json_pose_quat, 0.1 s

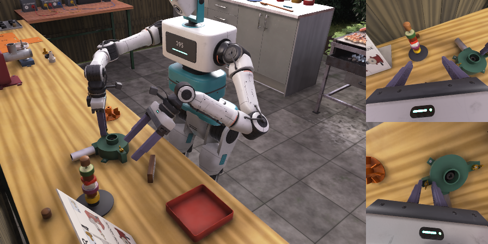R 544 -36 63, 0 0 -100, 55 83 0, 32. L 586 256 156, 70 -25 -67, -34 -94 0, 100. Base. Camera 1023 1011 792, -56 -63 -53, -75 66 0
{"right": {"position": [0.544, -0.036, 0.063], "rotation": [0.002, -0.288, -0.957, 0.001], "gripper": 0.032}, "left": {"position": [0.586, 0.256, 0.156], "rotation": [0.068, 0.900, -0.156, 0.402], "gripper": 0.100}, "base": [0.000, 0.000, 0.000]}

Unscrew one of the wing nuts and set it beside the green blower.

{"right": {"rotation": [0.002, -0.299, -0.954, 0.001], "gripper": 0.000}}
